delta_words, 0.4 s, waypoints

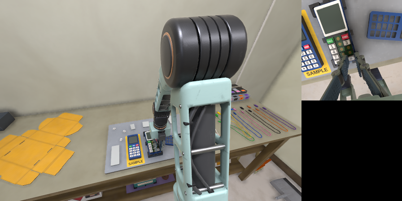R 44 599 394, 0 100 0, 98 0 21, 20. Base. Camera 659, 0 57 82, 100 0 0

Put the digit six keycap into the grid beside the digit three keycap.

R up 11 away 6 cw 4 B500500500
